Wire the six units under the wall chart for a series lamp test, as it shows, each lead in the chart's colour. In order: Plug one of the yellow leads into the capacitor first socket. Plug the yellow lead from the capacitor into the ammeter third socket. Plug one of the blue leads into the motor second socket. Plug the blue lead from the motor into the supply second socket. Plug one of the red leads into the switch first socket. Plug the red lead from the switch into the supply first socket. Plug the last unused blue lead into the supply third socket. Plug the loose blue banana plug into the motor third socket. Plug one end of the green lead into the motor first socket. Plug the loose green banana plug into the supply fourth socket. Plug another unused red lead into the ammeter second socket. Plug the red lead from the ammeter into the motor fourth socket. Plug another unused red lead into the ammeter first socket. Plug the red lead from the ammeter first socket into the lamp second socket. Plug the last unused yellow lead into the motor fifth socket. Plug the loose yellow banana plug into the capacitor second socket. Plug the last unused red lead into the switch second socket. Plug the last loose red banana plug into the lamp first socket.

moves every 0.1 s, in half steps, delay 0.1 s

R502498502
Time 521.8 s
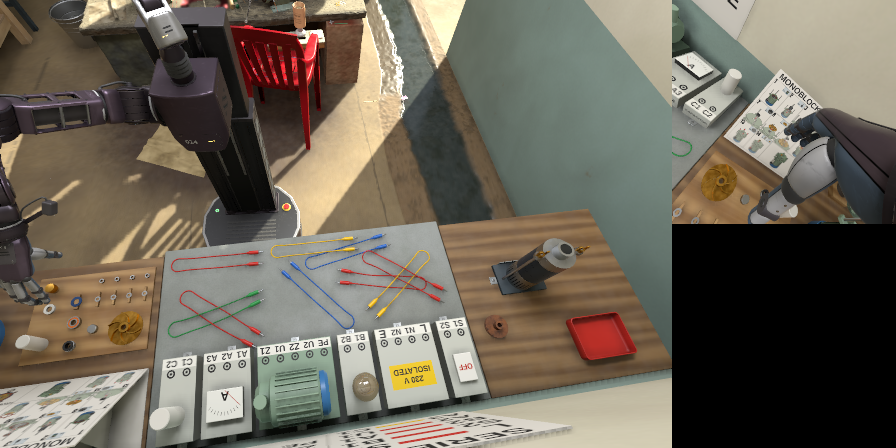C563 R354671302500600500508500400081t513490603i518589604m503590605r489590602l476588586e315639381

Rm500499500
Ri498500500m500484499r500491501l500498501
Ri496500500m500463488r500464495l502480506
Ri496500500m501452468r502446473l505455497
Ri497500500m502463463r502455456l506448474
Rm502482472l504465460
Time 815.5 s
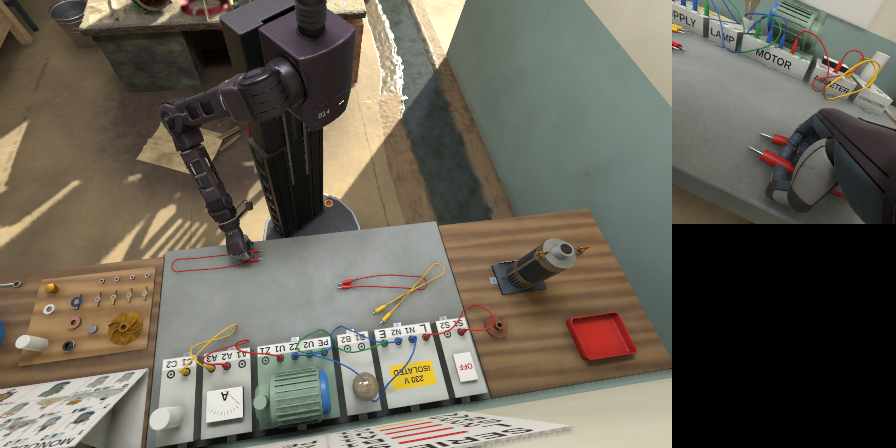C563 R438756350537592492509488401002t515526590i516544592m505537559r492534553l483533548e400671418

R506490504520500501500t503524484i507475475m500500497r500500498l500500498
R511492512516500501500t502519488i506477479r500500498l500500498
R513494519510500502500t501515491i505480483m500500497r500500498
R513498525t501510494i504483487r500500498l500500498
R511502524t501509494i504484487m500500498r500500498
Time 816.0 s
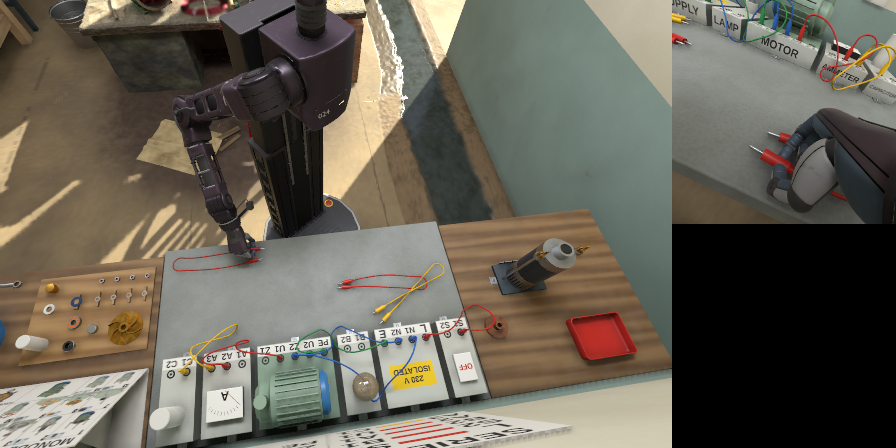C563 R440755354537593504509500400002t515526591i516544593m505537555r492534550l482533545e405674425

R511504518t500509494m500500498r500500498l500501498
R508502510
hold
Rt500510494m500501499r499501499l500501500
hold
R502500500
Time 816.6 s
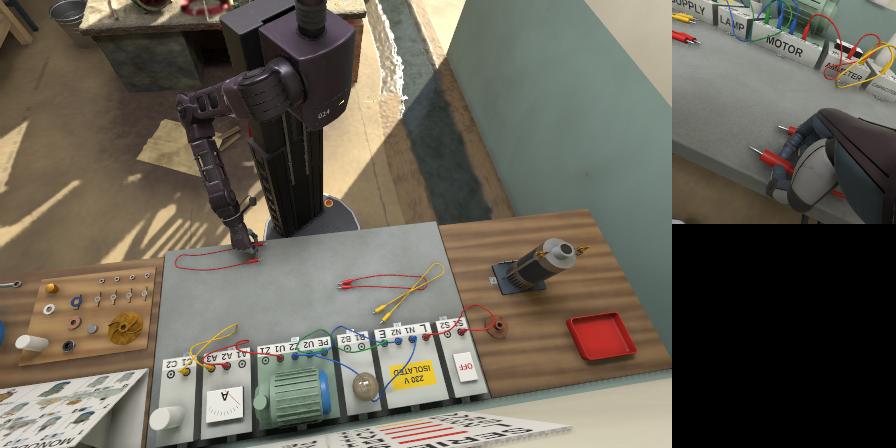C563 R441755357537593503509500400003t515526591i516544593m505538553r491535547l482535543e406674427

hold
Rt500509496i504485489r500501500
R502502500t500504498i502493496
Rt500499500i500501500r500499500
R504502500t500497500i499503500r500499500
R506502500t500495500i497504500
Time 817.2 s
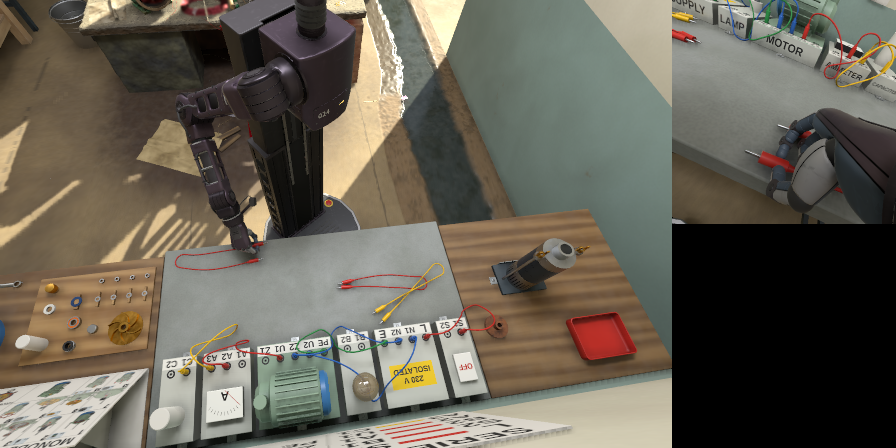C563 R441756357537593503509500400005t515524591i517546593m505538553r491534548l482535543e406674427

R506502502t499492499i498512499m500499503r500500502l500499502
Rt499495500i498511499m500500505r500500505l500499503
Rt500501500i499508499m500500505
Rt500504500i499502499m500500505l501499505
Rm500500504r500500502
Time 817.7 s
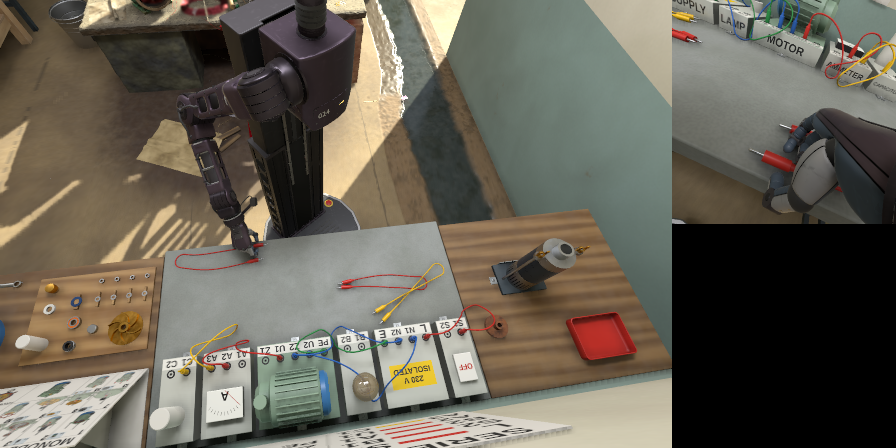C563 R442756357537593503509500400016t514519591i514557592m505538557r492534552l482534546e406674427

Rt500505500i500495500m500499505r500500503
R504504500t500505500
R506508502i501495500
R506510502i501495500
Rt500502500i500495500
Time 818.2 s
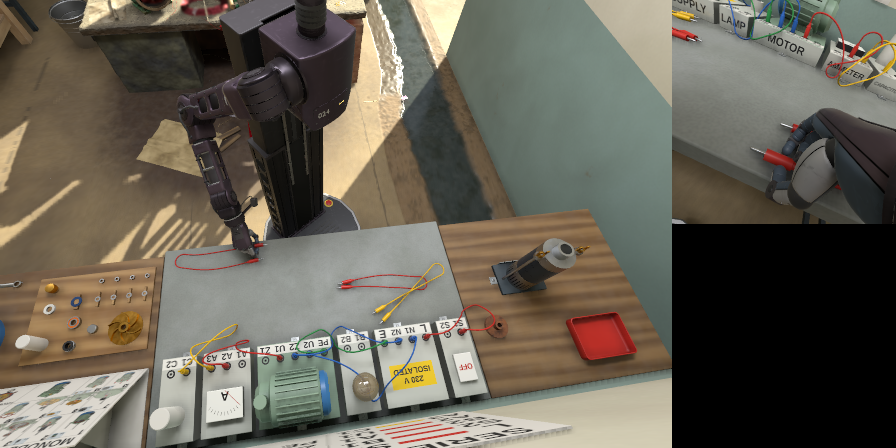C563 R442757357537593503509500400006t514526590i515551592m505536563r492534555l482533550e406674427

R504508500i500495500
Rt500502500i500495500
Rt500501500i500498499
Rt501512495i502489494m500500498r500500499l500500499
Rt503521488i505482486m500500497r500500498l500500498
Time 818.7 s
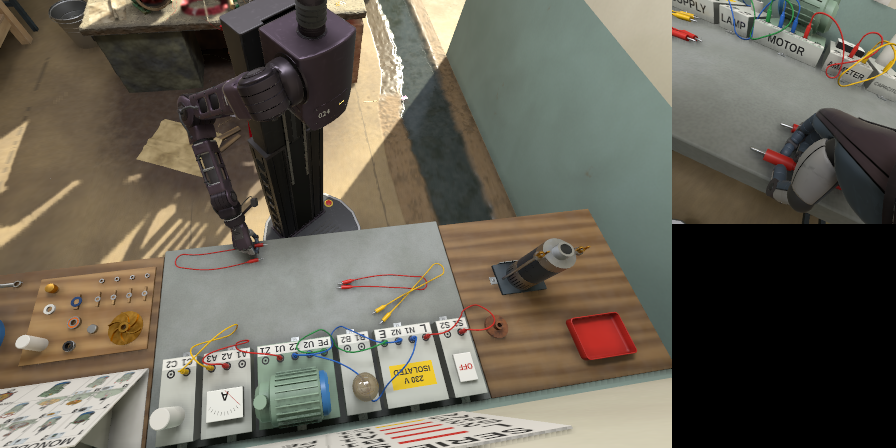C563 R442757357537593503509500400003t515526589i516547591m505536562r492534555l482533550e406675427

Rt503525484i505478482
Rm500500497r500500498l501500498
Rt503525484i505478483m500500497r500500498l501500498
Rr500500498
Rm500500497r500500498l500500498
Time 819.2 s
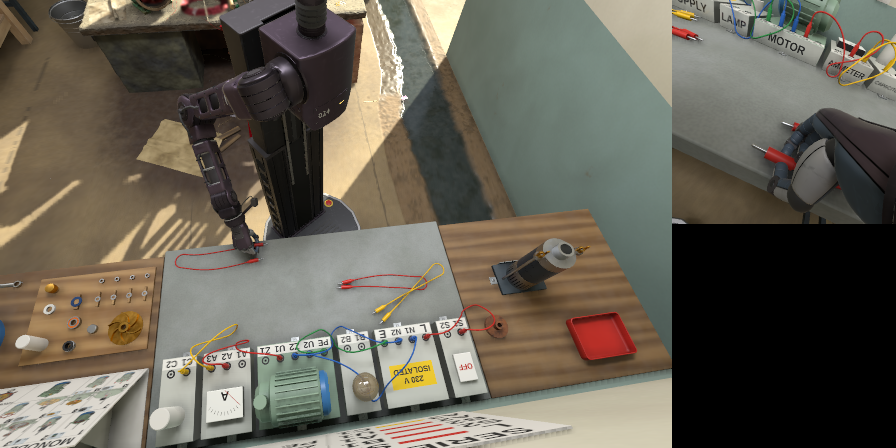C563 R442757357537593503509500400000t515528589i516546590m505536558r492534552l483533547e406675427

R504502498r500500498l500500498
R504496498
R504484498498498502500m500500498r500500498l500500498
R504466498496496504500t504523485i505479484m500500498r500501498l500501498
R506450492488492511500t504519488i504482487m500500498
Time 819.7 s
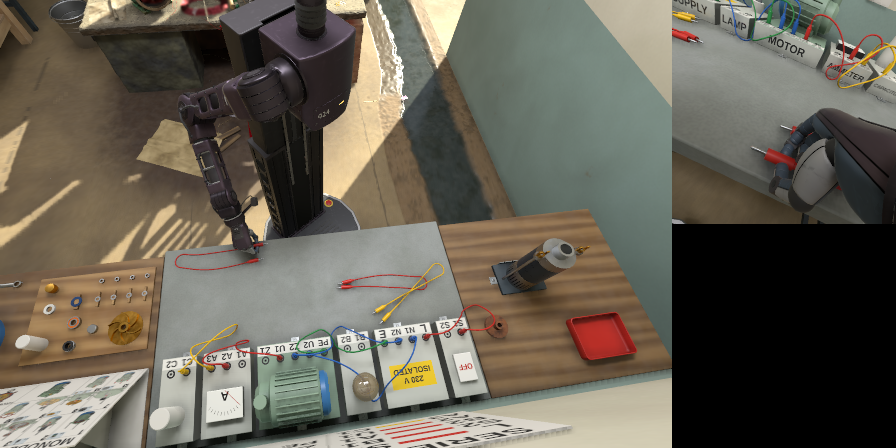C563 R442755357536593503510500401000t514529589i516546591m505537555r492534549l482533544e406674428

R505438480481484519500t503515492i503486491m500500498r500501498l500501498
R506436460473476529500t502511494i502489493m500501498r500501498
R507438440468472535500l500501499
R509446424464472536500
R508450412463472534500t502514493i502488492m500501500r499501500
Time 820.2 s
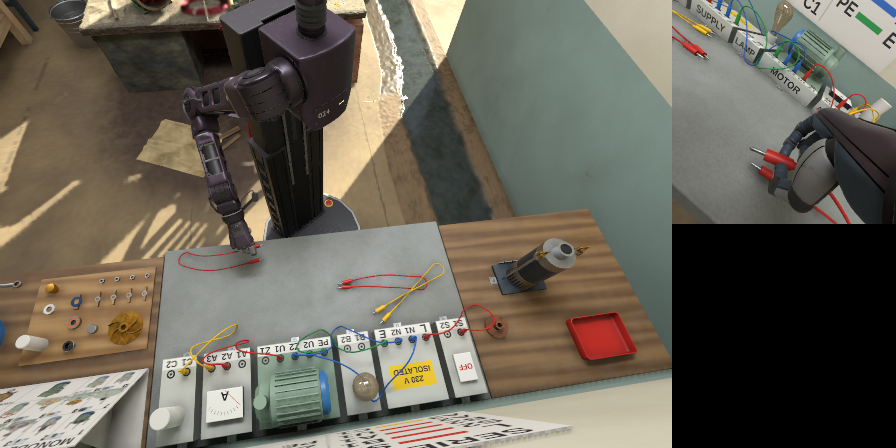C563 R442739344512598484533481407002t514528590i517546591m505537552r492535547l482535542e409675431

R506458404465474532500t503517491i502486490
R505464398467474531500t503519489i503483488
R505470398469476531500t504521486i504482486
R505472396471476529500t504520487i504482487
R505476396471478529500t504521487i504482486
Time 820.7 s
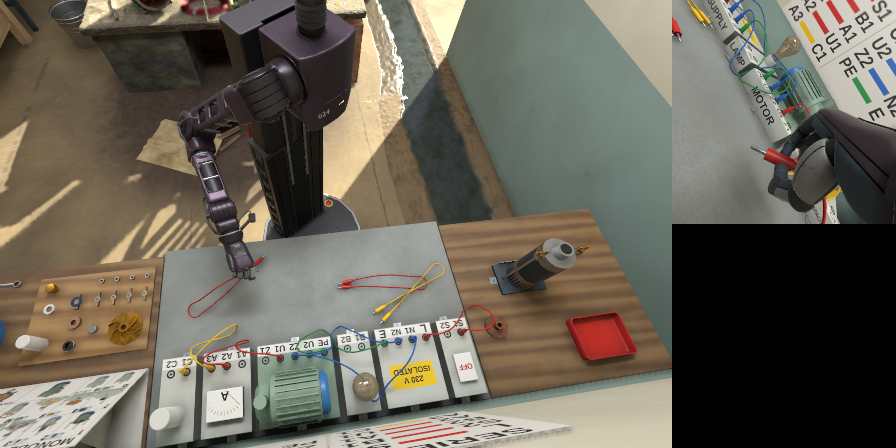C563 R443730320494591460557470424002t514528590i516546591m505538552r491536547l482535542e406681417

R505480396471478529500t503518489i504484488
R505484394471478529500t503521487i504481486
R505488396471476529500t503523485i505480484
R505492396469476533500t504525482i506478481
R505496396468474537500
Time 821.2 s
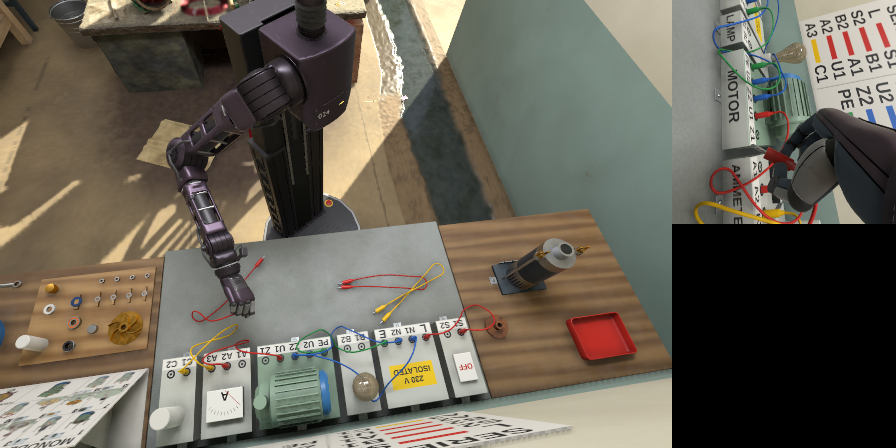C563 R443725289482572433581472449001t515529590i516546591m505538552r491536547l482535542e404681387

R506504400468474539500
R504510408468474541500
R503514424470474541500
R503516442472478539500
R502516464479484529500
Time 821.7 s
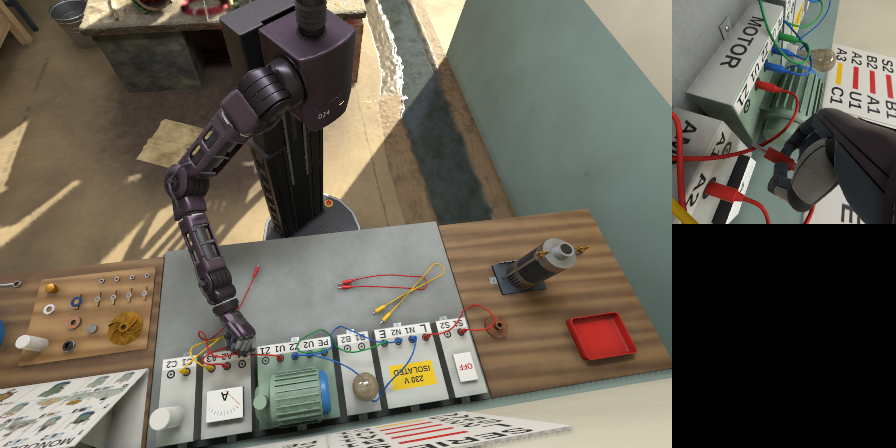C563 R443727266479543412596493474001t515529589i516547591m505538552r491536547l482535542e410681367

R503512482489490519500t503523484i505479483
R502506494494494508500t502519488i504482487m500500499r500501499l500501500
Rt502514492i503486491l500501499
R502500502500500500500t501511494i502489494l500501500
hold
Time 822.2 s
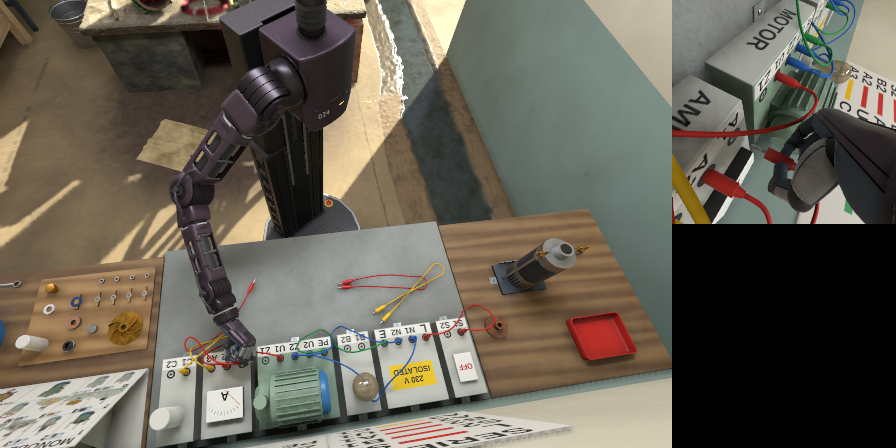C563 R444728263481536409598500479002t515528590i516547591m505538551r491537546l481536542e412682365

Ri502489493m500500501
hold
R502504502
R502512504500502496500
R502518504500502494500t501514494i502487492r500499500l500499501
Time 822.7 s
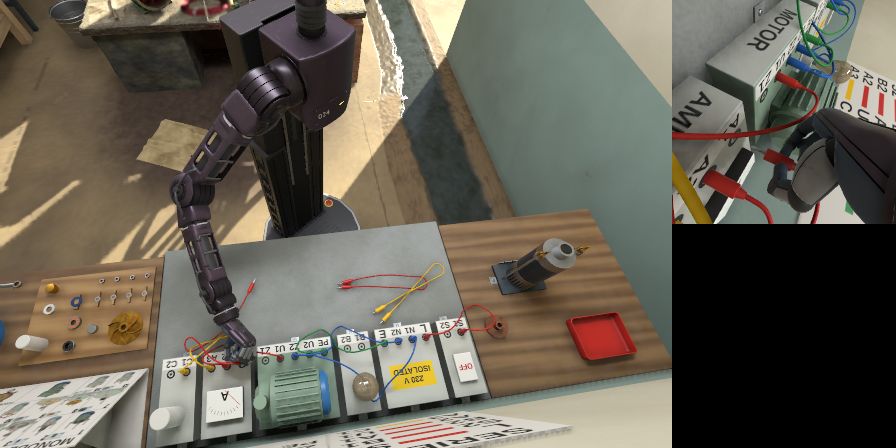C563 R444730263481536409598499479002t515528590i516546591m505538552r491537546l481536542e413682365

R500520504500502494500
R500518504
R500512502
R500506500
R502506500
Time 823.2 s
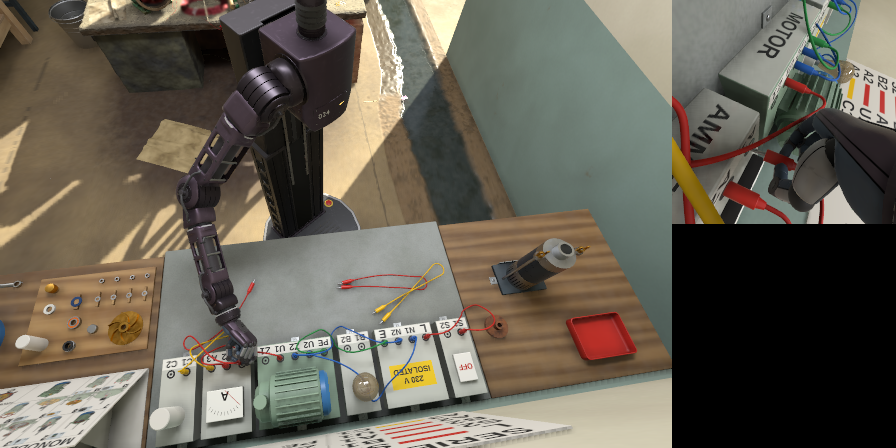C563 R443733264481536409597496478002t514528590i516546591m505538552r491536546l481535543e416685365

R502504500
hold
Rt504517491i503484490l501500500
Rt504519489i504482488
Rt504522487i504480485
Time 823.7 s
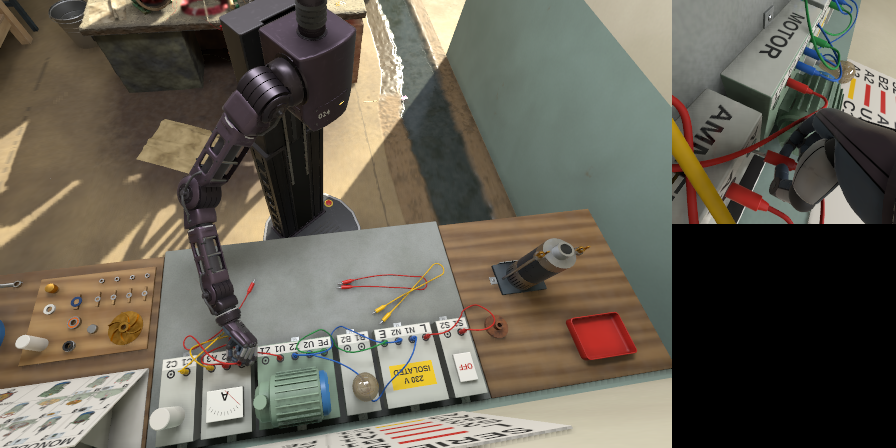C563 R444734264481536409597496478002t513528590i516546592m505538552r491536546l481535543e416685365

Rt505525483i505477481
R502498500t506527480i506476478
R502496500500502500500
R502492502498502496500t506525482i506477480
R502492504498504492500t505521487i505479485m500500499r500501499l500501499
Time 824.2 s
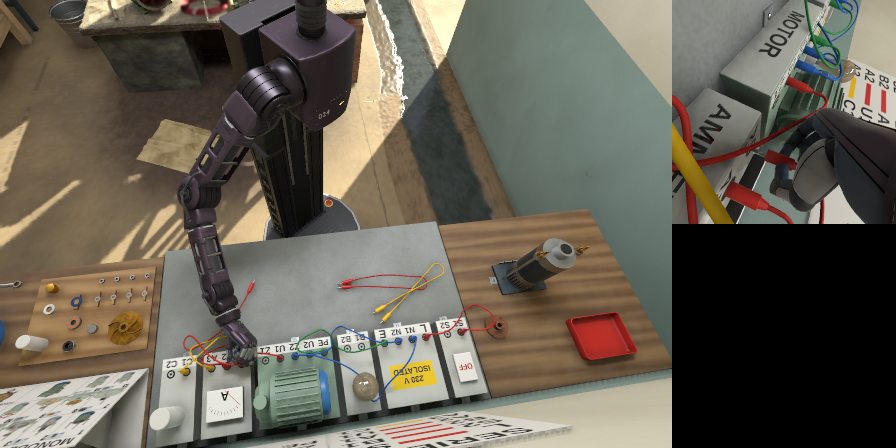C563 R443733263480536409597495477001t513529590i516547592m505538552r491536546l482535543e416685365

R502496504498504490500t504517490i504483489
R502500502498504490500t503514492i503485491
R502502502
R502504500m500500501r500500501l500499501
R502506500
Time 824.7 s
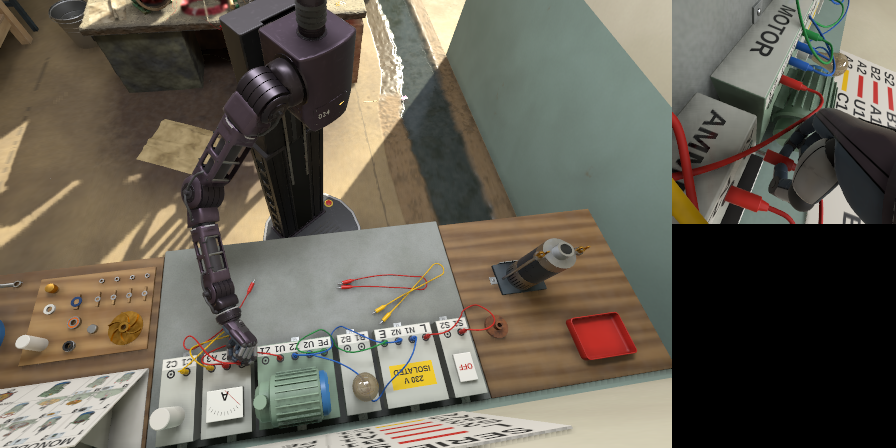C563 R444733264480536409596489475002t514528591i516546592m505538551r491537546l481536542e417687367

R502506500
hold
Rl501500500
hold
hold
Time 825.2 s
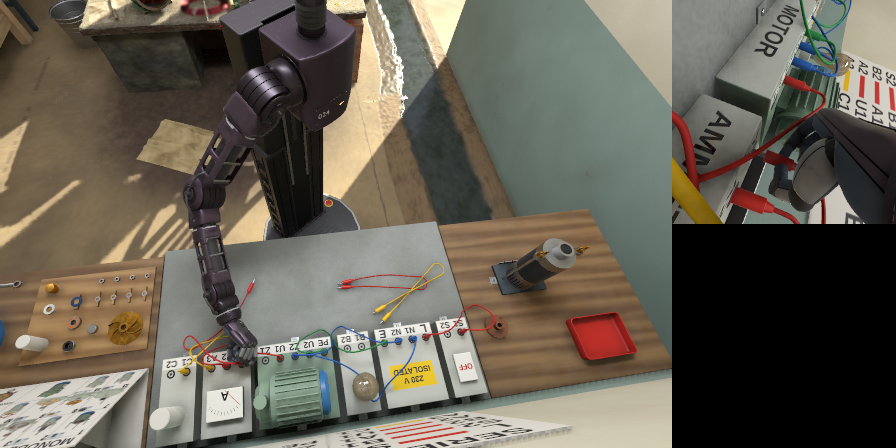C563 R444734264480536409596489475002t514528591i516546592m505538552r491537547l481535543e418687366

hold
R502504502
R502508502
R502514502504500500500
R498518502506500500500t504518490i504483488
